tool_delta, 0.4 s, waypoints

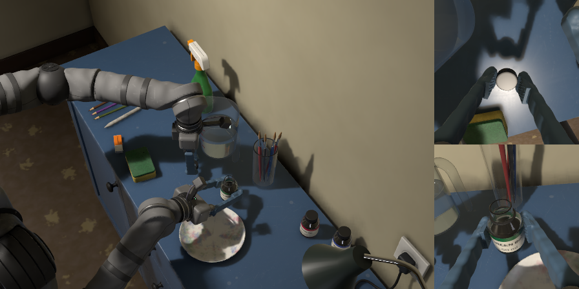R 15 1270 895, 71 37 60, 64 0 -77, 40. L -89 1273 982, -1 100 0, -4 -1 -100, 30. Camera 2131, -1 77 64, 100 2 0

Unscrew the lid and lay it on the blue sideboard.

R506566545486500505490 L498496542500500500520
